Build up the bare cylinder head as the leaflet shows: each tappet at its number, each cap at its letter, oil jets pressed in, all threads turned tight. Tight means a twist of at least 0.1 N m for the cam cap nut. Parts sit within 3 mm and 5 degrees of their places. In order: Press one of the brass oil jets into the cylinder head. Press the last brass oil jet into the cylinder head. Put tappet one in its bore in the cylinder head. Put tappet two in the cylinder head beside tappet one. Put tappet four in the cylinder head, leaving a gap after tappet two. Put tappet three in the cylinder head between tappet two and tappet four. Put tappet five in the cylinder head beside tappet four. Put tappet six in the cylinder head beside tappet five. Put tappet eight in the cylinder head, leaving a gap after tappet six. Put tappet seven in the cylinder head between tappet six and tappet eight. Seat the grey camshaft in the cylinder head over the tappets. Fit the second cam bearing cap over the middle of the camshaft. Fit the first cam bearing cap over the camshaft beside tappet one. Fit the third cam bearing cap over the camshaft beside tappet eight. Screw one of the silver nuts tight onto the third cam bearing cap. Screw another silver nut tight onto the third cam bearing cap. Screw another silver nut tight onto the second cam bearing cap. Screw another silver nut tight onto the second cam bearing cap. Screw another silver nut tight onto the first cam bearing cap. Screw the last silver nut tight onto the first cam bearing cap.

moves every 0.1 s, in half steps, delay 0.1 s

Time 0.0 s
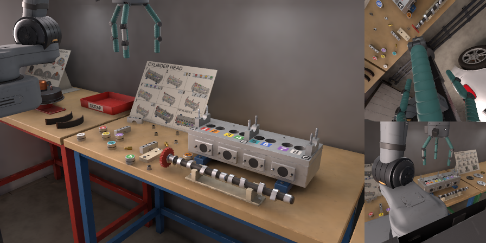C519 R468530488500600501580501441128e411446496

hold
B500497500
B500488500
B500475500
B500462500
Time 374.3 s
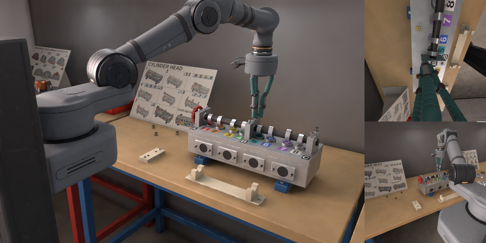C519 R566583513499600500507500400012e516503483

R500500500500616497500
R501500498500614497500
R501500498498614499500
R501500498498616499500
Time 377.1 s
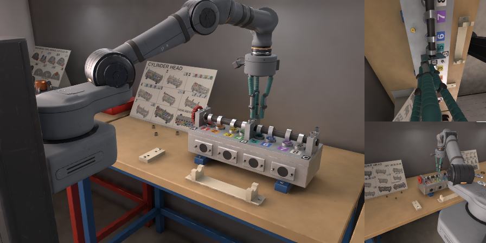C519 R566584512499600500512500401019e515504484

R499498502499384502500
R500500500500386500500
R500500500502384501500
R500500500502384501500
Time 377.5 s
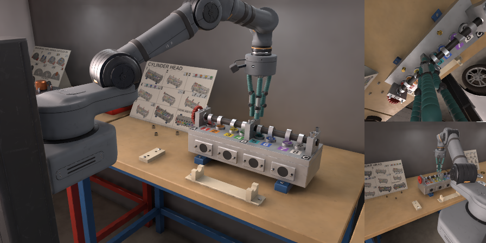C519 R566584513500600500584500445019e517501482

R500500500502384501500
R500500500500386503500
R500500500500386500500
R500500500500384500500
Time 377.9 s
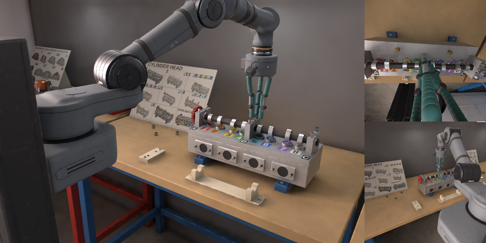C519 R566584512499600500596501529019e519499480

R500500500500392500500
R500500500502432501500
hold
R500500500500498500500
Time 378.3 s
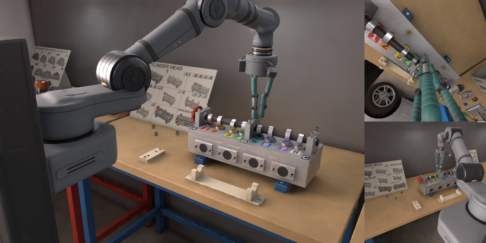C519 R566584512499600501560500580019e520499479

hold
R500500500500500500487
R500500500500502500500
R500500500500512500500
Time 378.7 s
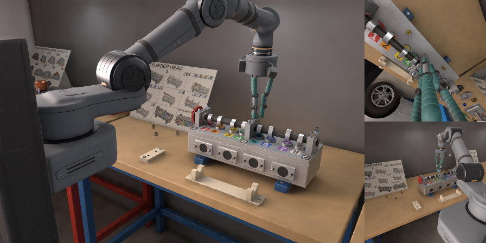C519 R566584513499600500560500580015e520499479

R500500500500552500500
R500500500500592500500e491506513
R500500500498612499500
R500500500498616499500
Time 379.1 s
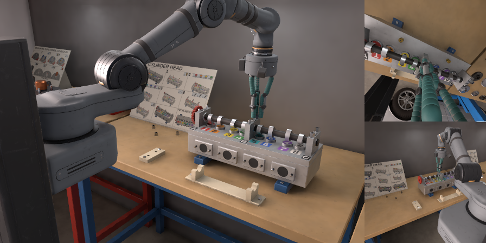C519 R566584512499600501590501544012e519499480

R500500500500616500500
R500500500500616500500
R500500500500614500500
R500500500500614500500
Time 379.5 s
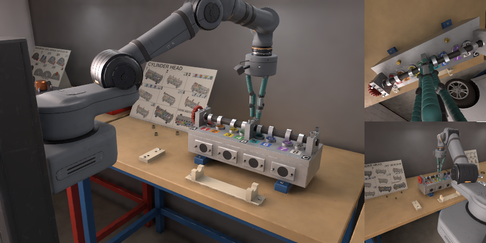C519 R566584513499600500591501459012e517501482

R500500500498614499500
R501500498498616499500
R501500498500614497500
R501500498500616497500
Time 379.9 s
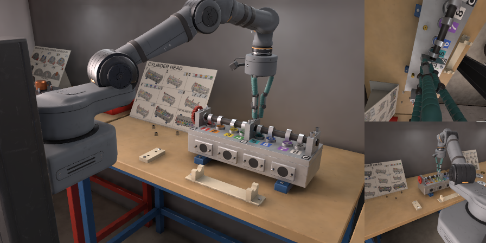C519 R566584513499600500528500404012e516503483

R500500500498614499500
R501500498498614499500e495522509
R501500498498616499500
R501500498500616497500
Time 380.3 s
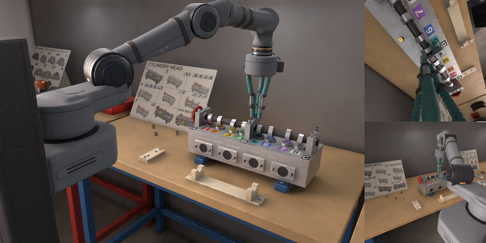C519 R566584513499600499445499416012e515507485

R500500497500616497500
R498500499498614499500
R498500499498614499500
R498500499498614499500e499530507
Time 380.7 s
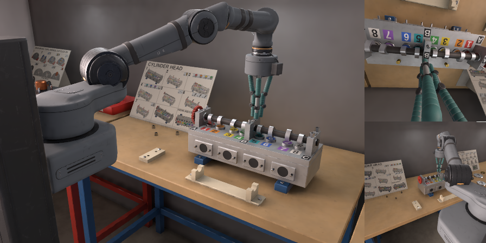C519 R566584513499600500401499488012e515510486

R500500497498616499500
R500500497500616500500
R500500497500616500500
R498500499498606499510
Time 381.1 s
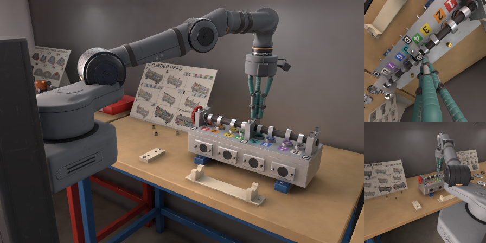C519 R566584513499600500427499568012e515516486

R498500499498568499507
R500500500500520500500
R502500501500458503500
R502500501499408502500
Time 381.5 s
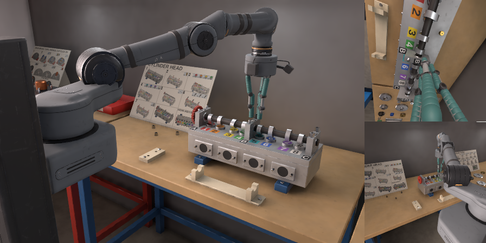C519 R566584512499600500455500589019e515519487

R500500500500388500500e497482500
R497500500502384501500
R500500500502384501500
R503500500502382501500
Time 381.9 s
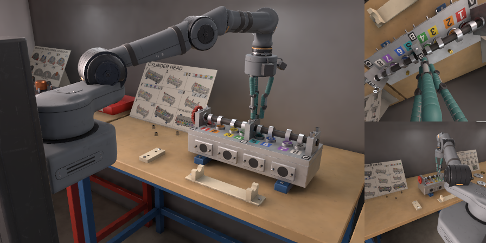C519 R566584512498600499404499527019e515515486

R500500500500384500500
R499498502500384500500
R499498502502384501500
R501500498502384501500e502486494
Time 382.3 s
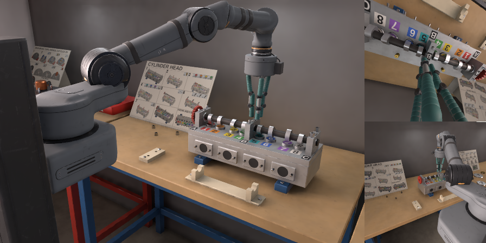C519 R566584513499600499418499443019e515509486

R501500498502386501500
R499500502502384501500
R499500502500384500500
R501500498500384500500
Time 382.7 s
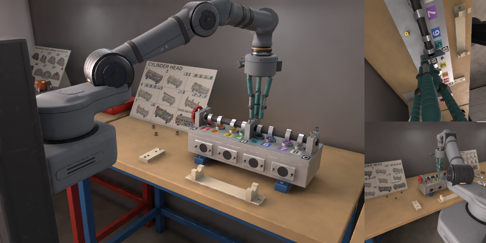C519 R566584513499600500490500400019e515505484

R500498500502384501500
R500500500500384503500
R500500500499386502500
R500500500500384500500
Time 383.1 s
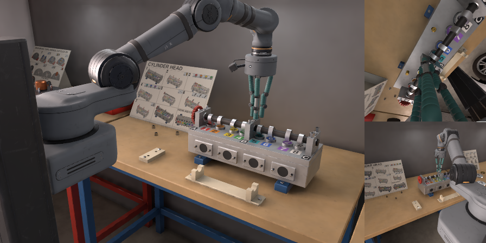C519 R566584512499600500570500428019e516502483

R500500500502384501500
R500500500502384501500
R500500500502384501500
R500500500499386502500
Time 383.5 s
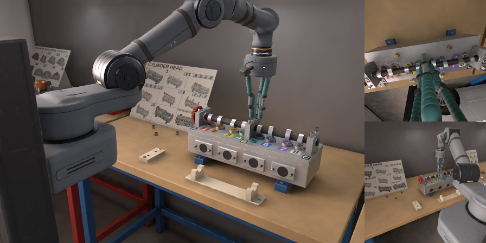C519 R566584512499600500600501508019e518500481

R500500500499384502500
R500500500502392501500
R500500500502432501500
R500500500500476500500
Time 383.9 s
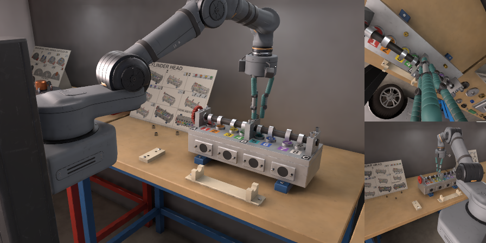C519 R566584512499600500563501577019e520499479

hold
hold
R500500500500504500487
R500500500500512500500
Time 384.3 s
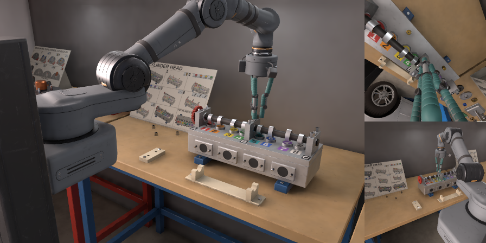C519 R566584513499600500560501580019e520499479

R500500500500550500500
R500500500500592500500e491502511
R500500500500612500500
R500500500498616499500
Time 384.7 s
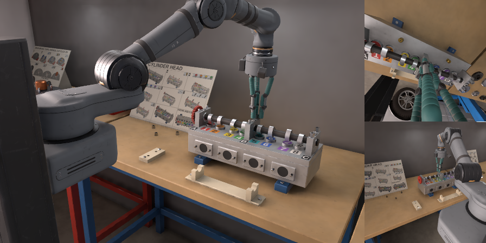C519 R566584512498600501590501543015e519499480

R500500500498616499500
R501500498498614499500
R501500498498614499500
R501500498500614500500
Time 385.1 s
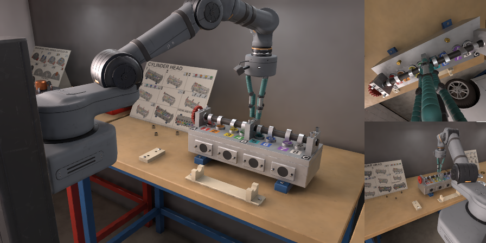C519 R566584513499600500591501459013e517501482

R501500498501616498500
R501500498498616499500
R501500498498614499500
R501500498498614499500e494518508
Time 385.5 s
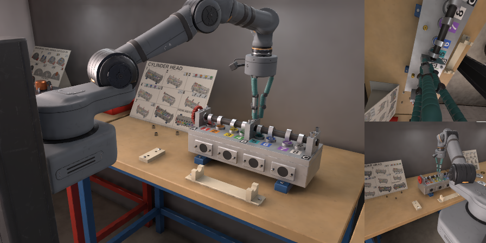C519 R566584513499600499528500404012e516503483

R501500498500614497500
R500500500498616499500
R501500498498616499500
R501500498498616499500
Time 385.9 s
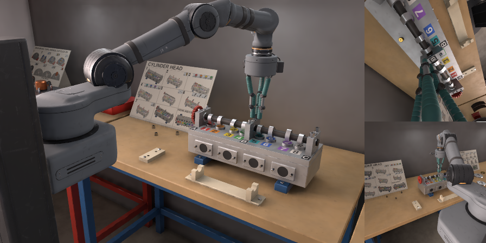C519 R566584513499600499445499417012e515507485

R500500497500614497500e496522507
R500500497500614497500
R498500499498616499500
R498500499498614499500
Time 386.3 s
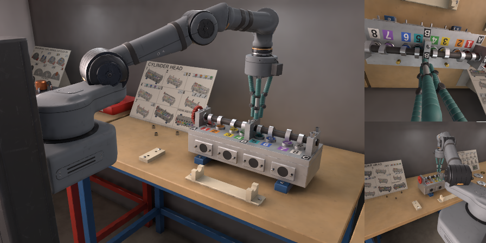C519 R566584513499600500401499488012e515511486

R500500497498614499500
R498500499498614499500e503526505
R500500497500616500500
R498500499500608500510
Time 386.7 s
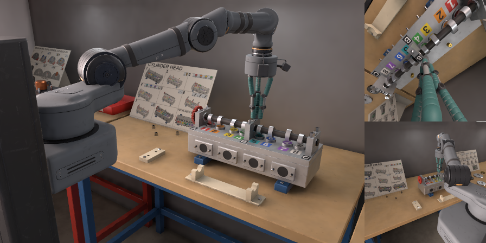C519 R566584513499600500426499568012e515516486

R498500499498570499507
R498500499499520502500
R499500502499456502500
R502500501500408500500e502484501
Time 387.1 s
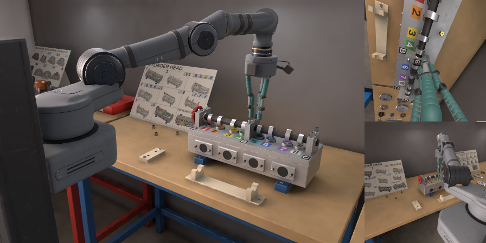C519 R566584512498600500455500589019e515519487

R500500503502388501500
R500500500502384501500
R500500500502384501500
R500498500500384500500
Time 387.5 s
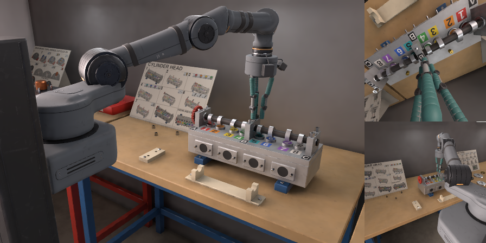C519 R566584512498600499404498527019e515514486

R500498500500384500500e494482498
R500500500502384501500
R502500501502384501500
R503500500502384501500
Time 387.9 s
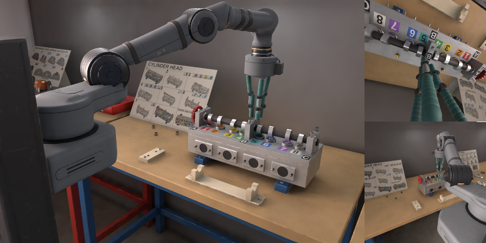C519 R566584512499600499418498443019e515510486

R500500500502386501500
R500500500500386500500
R499500502500386500500
R500498500502384501500
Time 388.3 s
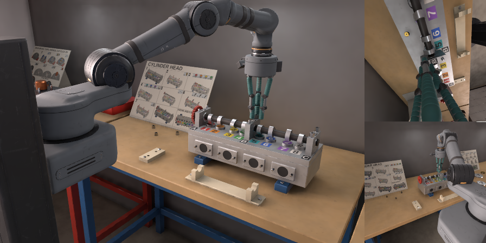C519 R566584513500600499490499400019e515505484

R501498498502384501500
R500500500502384501500
R500500500499384502500
R500500500500384500500e504498498
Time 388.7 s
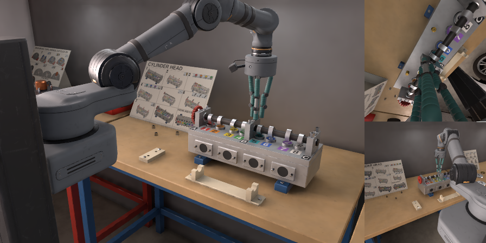C519 R566584512499600500570500429019e516501483

R500502500502384501500
R499500502500384503500
R500498500499384502500
R501500498500384500500
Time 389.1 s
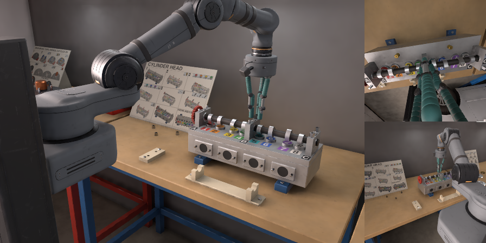C519 R566584513499600500600501508019e518501482

R500500500502386501500
R499500502502392501500
R500500500500432500500
hold
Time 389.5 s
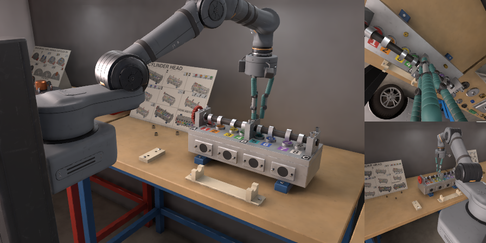C519 R566584513499600500563501577019e519499480

hold
hold
R500500500500502500487
R500500500500512500500
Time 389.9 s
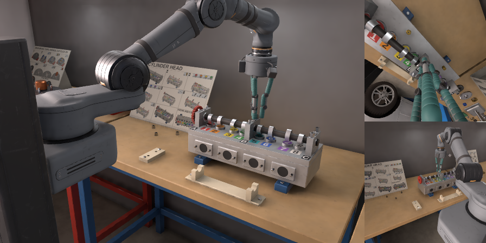C519 R566584512499600500560501580019e519499480

R500500500500552500500
R500500500500592500500
R500500500500612500500
R500500500500614500500
